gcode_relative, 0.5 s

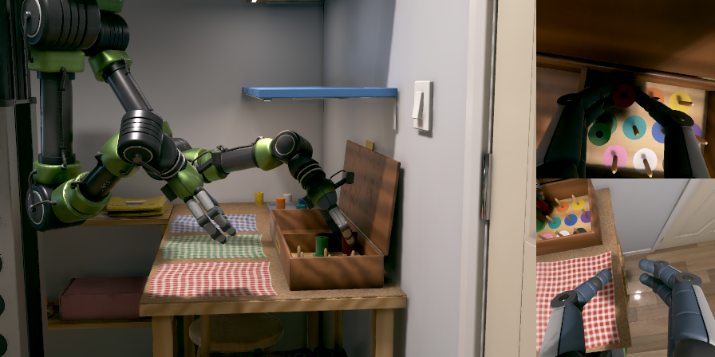R 394 -360 144, 61 -4 -79, -8 -100 -1, 38, tips 0 -29 146, 12 27 146, -12 27 147. L 669 -126 68, 50 2 -87, 6 -100 0, 21, tips 0 19 145, 12 -19 146, -12 -19 147. Base. Camera 383 -1587 410, 7 99 -14, 100 -8 -1

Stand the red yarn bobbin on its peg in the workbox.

T2 G91 G1 X0.0 Y0.0 Z0.0 A0.0 B0.0 C0.0 S29.1
T2 M100 (thumb) 0.0 15.4 4.1
T2 M100 (index) 0.0 -13.2 2.9
T2 M100 (middle) 0.0 -14.2 2.9
